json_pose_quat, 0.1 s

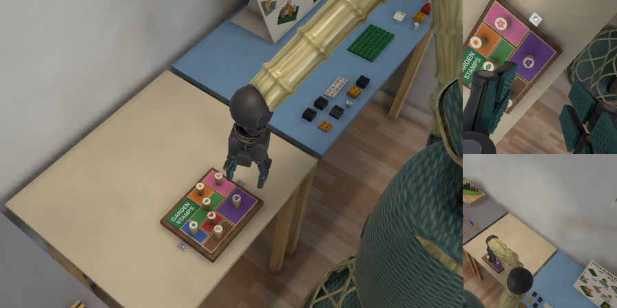R 494 54 192, 0 1 -100, -98 -19 -1, 60. Camera 246 649 1170, 25 -52 -81, -90 -44 0
{"arm": {"position": [0.494, 0.054, 0.192], "rotation": [0.005, -0.770, 0.638, 0.002], "gripper": 0.060}}

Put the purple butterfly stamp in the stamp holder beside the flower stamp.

{"done": true}
